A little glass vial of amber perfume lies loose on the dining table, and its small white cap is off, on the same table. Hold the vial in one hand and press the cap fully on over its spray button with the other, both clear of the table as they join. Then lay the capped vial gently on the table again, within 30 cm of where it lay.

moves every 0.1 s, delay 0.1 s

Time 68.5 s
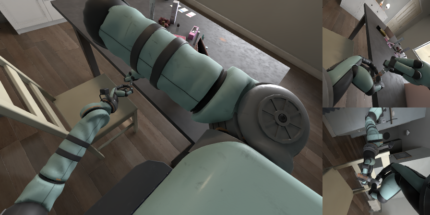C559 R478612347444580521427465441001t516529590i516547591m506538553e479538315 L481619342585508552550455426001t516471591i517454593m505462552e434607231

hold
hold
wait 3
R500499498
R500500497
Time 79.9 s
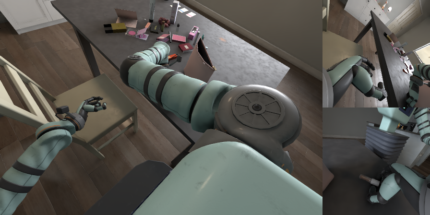C559 R528637353550585485472500404016t515520590i514560591m506537559e489574320 L457619324585508552550455426025t513486591i513434592m505464562e411606213

R499493500t496482501i497519500m500500503
R498488500t498486501i499512500
R497482499t500497501i500503501
R497476495i501496501
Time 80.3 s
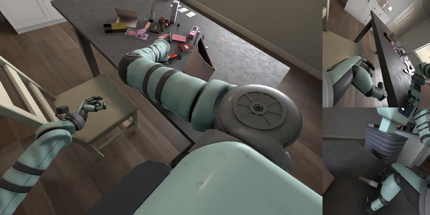C559 R527633353550585485472500404040t512503592i512575591m506537562e488570320 L457619324585508552550455426025t513486591i513434592m505464562e411606212

R498470491t501505500
R500464487
R501461484
R502468486
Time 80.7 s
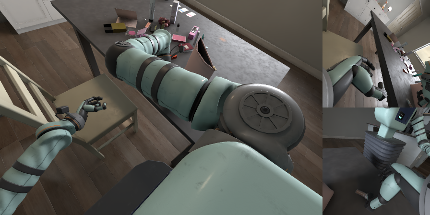C559 R527618348550586486472500404033t513508592i513571592m506537562e481559316 L457619324585508552550455426025t513486591i513434592m505464562e411606212

R502479491
R501489495
hold
hold
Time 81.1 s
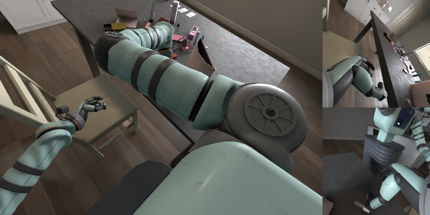C559 R527613346550585486472500404033t513508592i513571592m506537562e479555315 L457619324585508552550455426025t513486591i513434592m505464562e411606212

hold
hold
hold
hold
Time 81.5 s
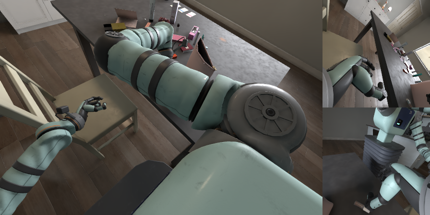C559 R527613346550585485472500404033t513508592i513571592m506537562e479555315 L457619324585508552550455426025t513486591i513434592m505464562e411606212

hold
hold
hold
hold
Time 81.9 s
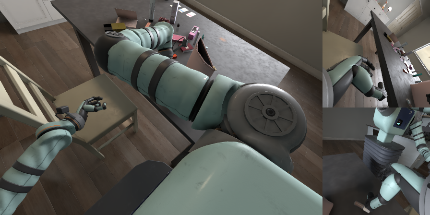C559 R527613346550585485472500404033t513508592i513571592m506537562e479555315 L457619324585508552550455426025t513486591i513434592m505464562e411606212

done
